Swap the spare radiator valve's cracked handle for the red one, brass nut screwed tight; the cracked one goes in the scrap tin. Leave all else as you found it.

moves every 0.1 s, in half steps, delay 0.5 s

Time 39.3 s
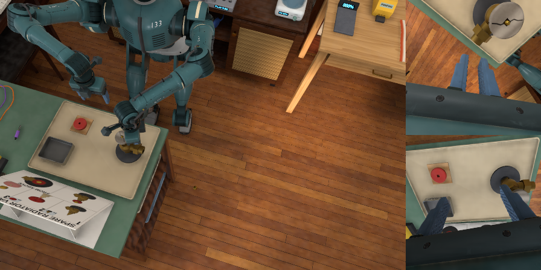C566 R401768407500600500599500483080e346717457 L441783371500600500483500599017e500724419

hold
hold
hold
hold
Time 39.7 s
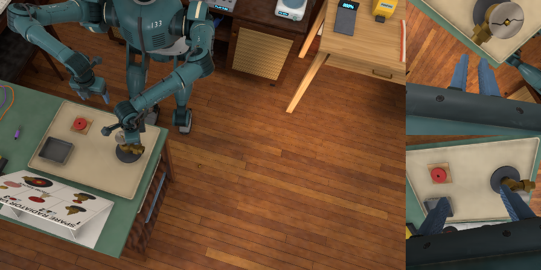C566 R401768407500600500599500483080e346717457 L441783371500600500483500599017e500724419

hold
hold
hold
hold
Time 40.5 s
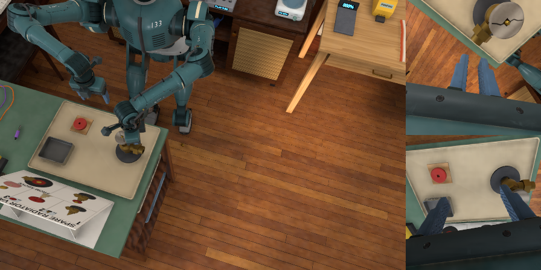C566 R401768407500600500599500483080e346717457 L441783371500600500483500599017e500724419

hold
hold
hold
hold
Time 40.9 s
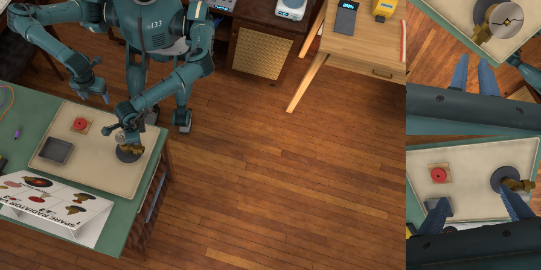C566 R401768407500600500599500483080e346717457 L441783371500600500483500599017e500724419

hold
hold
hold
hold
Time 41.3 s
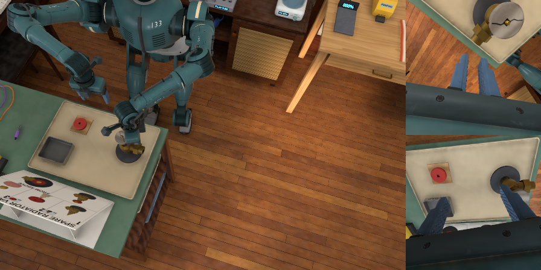C566 R401768407500600500599500483080e346717457 L441783371500600500483500599017e500724419

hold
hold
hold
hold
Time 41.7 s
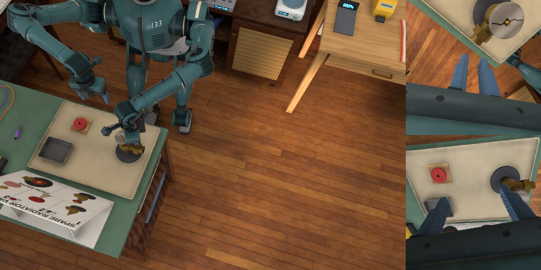C566 R401768407500600500599500483080e346717457 L441783371500600500483500599017e500724419

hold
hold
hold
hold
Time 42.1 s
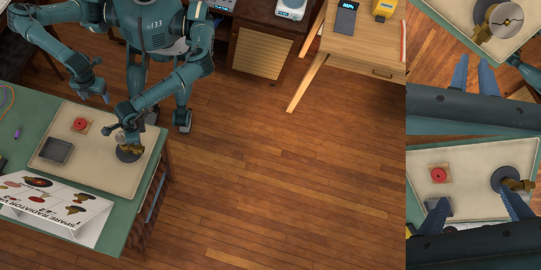C566 R401768407500600500599500483080e346717457 L441783371500600500483500599017e500724419

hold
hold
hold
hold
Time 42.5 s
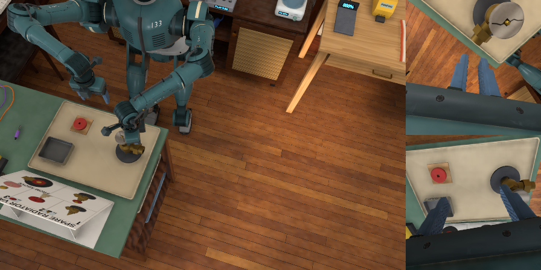C566 R401768407500600500599500483080e346717457 L441783371500600500483500599017e500724419

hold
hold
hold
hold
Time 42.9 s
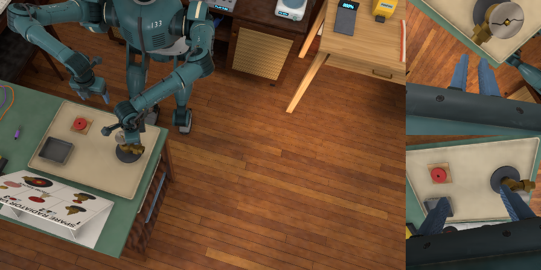C566 R401768407500600500599500483080e346717457 L441783371500600500483500599017e500724419

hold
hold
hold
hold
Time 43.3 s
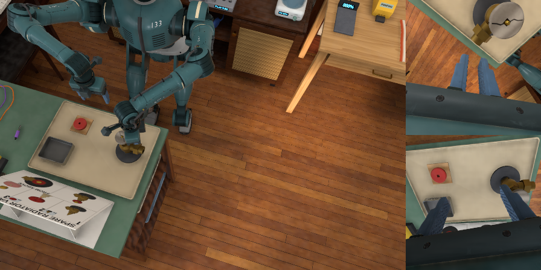C566 R401768407500600500599500483080e346717457 L441783371500600500483500599017e500724419

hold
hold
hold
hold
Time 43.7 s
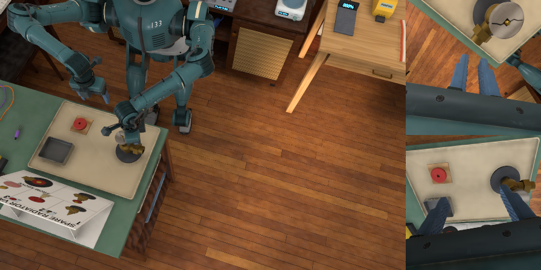C566 R401768407500600500599500483080e346717457 L441783371500600500483500599017e500724419

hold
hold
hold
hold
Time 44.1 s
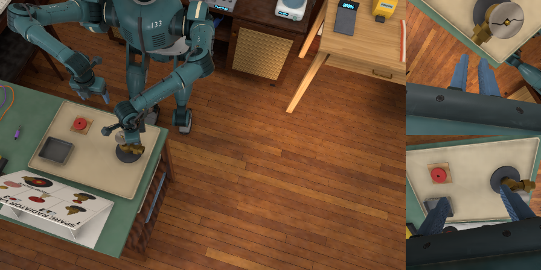C566 R401768407500600500599500483080e346717457 L441783371500600500483500599017e500724419

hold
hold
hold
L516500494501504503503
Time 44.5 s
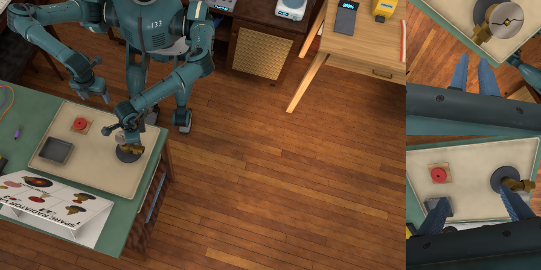C566 R401768407500600500599500483080e346717457 L441783371500600500483500599017e500724419

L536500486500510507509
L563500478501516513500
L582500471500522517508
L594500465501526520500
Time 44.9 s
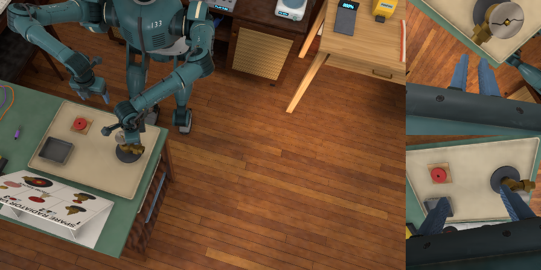C566 R401768407500600500599500483080e346717457 L441783371500600500483500599017e500724419

L597500464501528520507e578524507
L600500464502528518500e567522512
L598500465502528518506e555524511
L596500466501526520500
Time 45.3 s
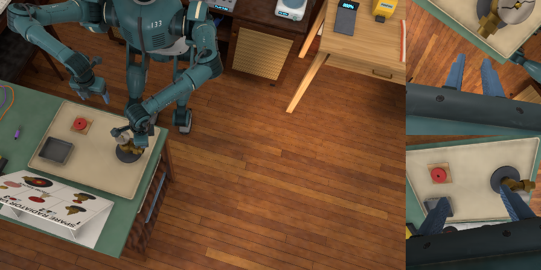C566 R401768407500600500599500483080e346717457 L453783367492600501494499600034e512727419

L589500469500524517503
L569500477499518512500
L545500484500514507500
L520500492
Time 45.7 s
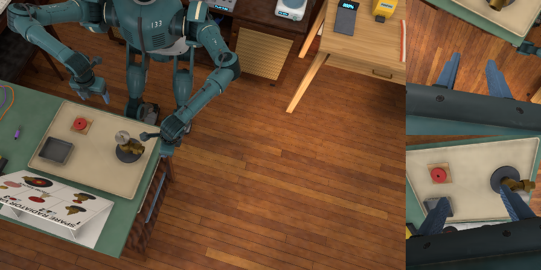C566 R401768407500600500599500483080e346717457 L476783359477597506517498599047e526732420

L507500497
L500500500500500500500
hold
hold
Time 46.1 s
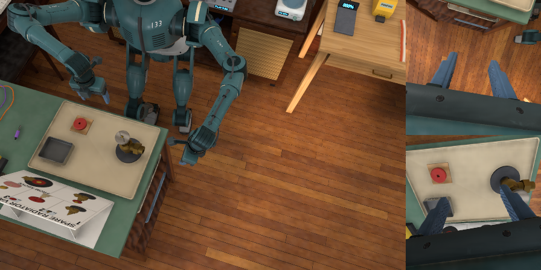C566 R401768407500600500599500483080e346717457 L489783355469595509529500596050e531737420

L502498497497504498500
L504496493493510496500
L507494490488518492500
L509492487483522489500
L512492486482526488500
L513490485481528485500
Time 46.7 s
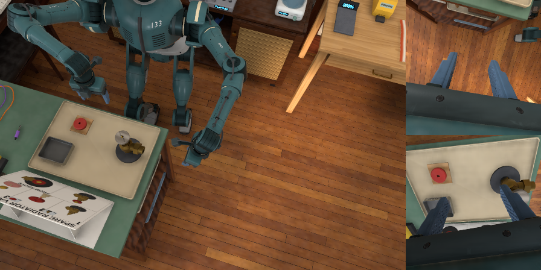C566 R401768407500600500599500483080e346717457 L489783355470595509530500595050e531737420

L513490485481528485500
L511490483480528487500e499482504
L511490483480528487500
L511490483480530487500
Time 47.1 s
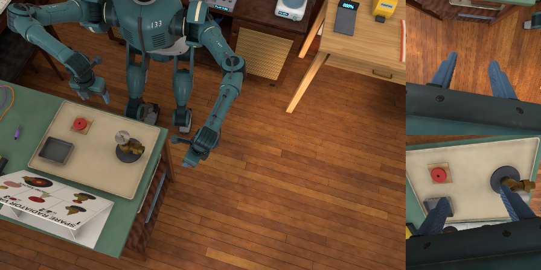C566 R401768407500600500599500483080e346717457 L491781352478598503547508588050e530735420

L511490483480528487500
L512490482480528487500
L512488482480528487500
L511488483483528486500
